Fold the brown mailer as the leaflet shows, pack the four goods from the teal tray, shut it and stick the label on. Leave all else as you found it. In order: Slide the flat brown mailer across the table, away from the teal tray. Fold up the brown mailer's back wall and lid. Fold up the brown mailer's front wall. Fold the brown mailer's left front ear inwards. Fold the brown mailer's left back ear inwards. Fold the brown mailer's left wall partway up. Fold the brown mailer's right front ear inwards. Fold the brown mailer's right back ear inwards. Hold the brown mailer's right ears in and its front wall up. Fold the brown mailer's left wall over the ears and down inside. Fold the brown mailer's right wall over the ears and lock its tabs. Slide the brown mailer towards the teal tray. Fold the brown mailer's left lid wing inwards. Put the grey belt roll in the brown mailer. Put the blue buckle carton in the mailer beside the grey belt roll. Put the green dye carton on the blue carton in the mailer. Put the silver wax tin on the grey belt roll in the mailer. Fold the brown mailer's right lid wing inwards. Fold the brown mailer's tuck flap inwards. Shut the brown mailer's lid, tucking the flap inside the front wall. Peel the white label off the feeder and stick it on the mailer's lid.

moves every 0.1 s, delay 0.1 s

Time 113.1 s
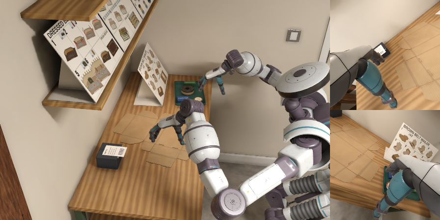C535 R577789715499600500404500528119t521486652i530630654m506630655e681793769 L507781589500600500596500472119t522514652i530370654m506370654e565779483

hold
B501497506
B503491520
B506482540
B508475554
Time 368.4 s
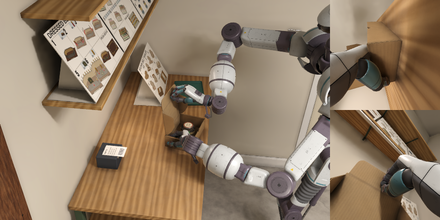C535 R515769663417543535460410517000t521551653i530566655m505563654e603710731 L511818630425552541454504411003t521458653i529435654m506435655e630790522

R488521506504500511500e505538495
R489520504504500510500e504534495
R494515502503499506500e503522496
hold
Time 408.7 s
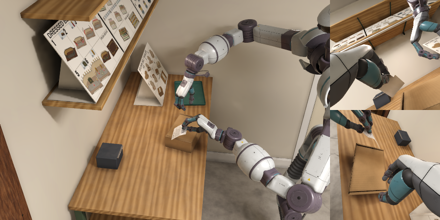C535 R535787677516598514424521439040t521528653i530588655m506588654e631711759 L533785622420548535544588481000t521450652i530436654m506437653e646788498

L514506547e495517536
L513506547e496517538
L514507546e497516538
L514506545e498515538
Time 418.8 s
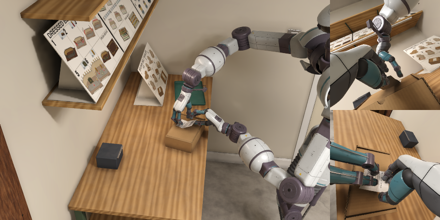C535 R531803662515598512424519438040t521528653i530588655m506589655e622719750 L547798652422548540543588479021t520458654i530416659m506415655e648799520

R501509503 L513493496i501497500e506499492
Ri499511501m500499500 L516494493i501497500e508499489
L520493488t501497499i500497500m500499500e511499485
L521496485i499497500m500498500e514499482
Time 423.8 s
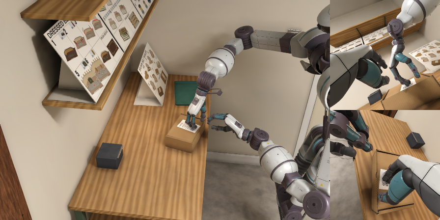C535 R551803655516598513423521440040t521528653i530588655m506588654e627720754 L568789627422548540543588478025t522452653i530400658m506412655e663791491

R501489500
R502479503i501503500e502487504
R503473508i500499499e506483508
R509472518i500498499
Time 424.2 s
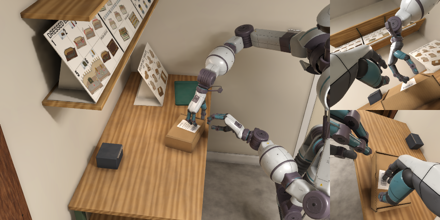C535 R551798655517598513423521439041t521528653i530591655m506588654e627718755 L568789627422548540543588478025t522452653i530400658m506412655e663791491

R515472528i500498500
R518469535
R519469537i500499500
R519470537
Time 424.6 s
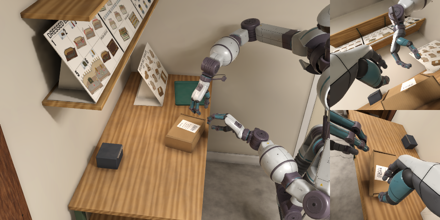C535 R557786667516598513423521439040t521528653i530589655m506588654e637711763 L568789627422548541543588478025t522452653i530400658m506412655e663791491

R518469535 L500501500
R513478526
R506490512
R501499502
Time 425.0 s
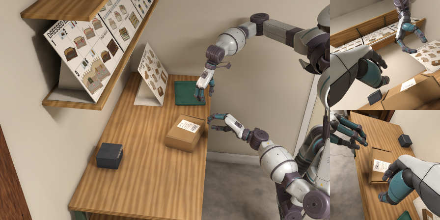C535 R564775679516598513423521439040t521528653i530588655m506588654e651705771 L568789627422548541543588478025t522452653i530400658m506412655e663791491

hold
hold
hold
R506497498t500499500i500501500m500501500e501495501 L503497494t500507501i500506498m500499500
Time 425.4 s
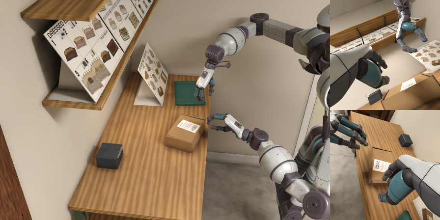C535 R564775679517598514423522439040t521528653i530588655m506588654e651705772 L568789627422548540543588478025t522452653i530400658m506412655e663791491

R511493495t500496500i500504500m500504500 L504494488t500525501i500507497m500495500
R514490492t500492500i500508500m500508500 L505492484t500527500i500501497m500492500
R514491491t500490500i500510500m500510500 L505493483t500523499i500495498m500490500
R513491492m500507500 L506493484
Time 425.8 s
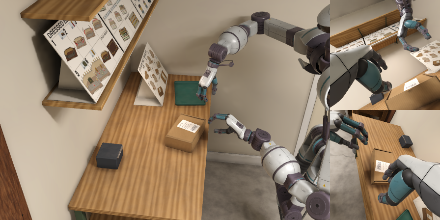C535 R568772677517598514423521439051t521522653i530594655m506594655e652703772 L570787623422548540543588478049t522475654i530405655m505406655e664788488

R513491493 L505493485
R513491493 L505493485t500502500e504488485
R512492493 L504493486e503488485
R508494495 L503496491e502492491
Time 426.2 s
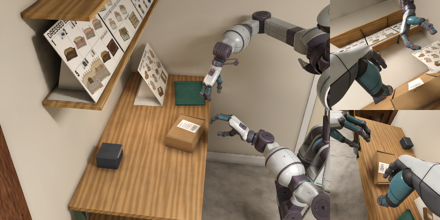C535 R573769674517598514423521439062t521517653i530599655m506599655e653703773 L572784616422548540543588478061t522483653i530401654m505401655e667784481

L501499496
hold
hold
hold
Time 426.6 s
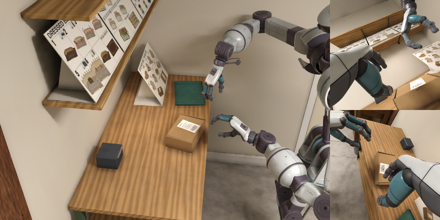C535 R575768673517598514423522439062t521517653i530599655m506599655e654702773 L572783614422548540543588478062t521483653i530401654m505400655e667782479

hold
hold
R500500499
hold
hold
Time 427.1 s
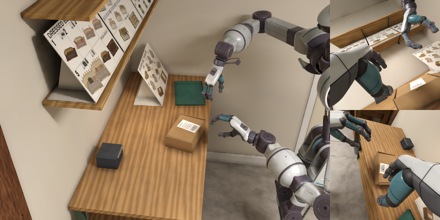C535 R575768673517598514423522439062t521517653i530599655m506599655e654702773 L572783614422548540543588478062t521483653i530401654m505400655e667782479

hold
hold
hold
hold
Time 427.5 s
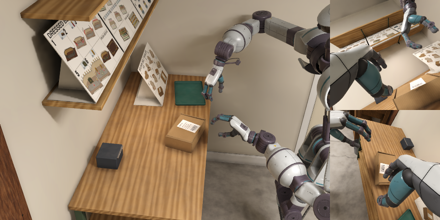C535 R575768673517598514423522439062t521517653i530599655m506599655e654702773 L572783615422548540543588478062t521483653i530401654m505400655e667782479

hold
hold
hold
hold
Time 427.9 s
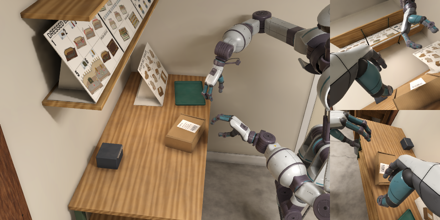C535 R575768673517598514423522439062t521517653i530599655m506599655e654702773 L572783615422548540543588478062t521483653i530401654m505400655e667782479

done
